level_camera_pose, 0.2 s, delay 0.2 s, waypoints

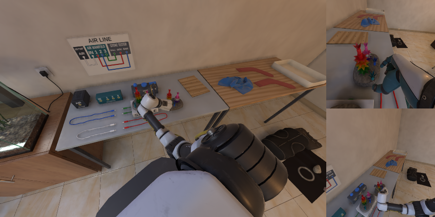R 28 623 536, 1 87 50, 100 0 -3, 39, tips 15 9 124, 15 84 126, 6 43 74, -10 40 66, -21 39 60. Base. Head -40 51. Camera 705, 0 78 63, 100 0 0
R507656384501587550600500497039t500500500i500500500m500500500r500500500l500500500 B500500500 E500500

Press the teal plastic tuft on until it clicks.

R507643376497587550600500505039
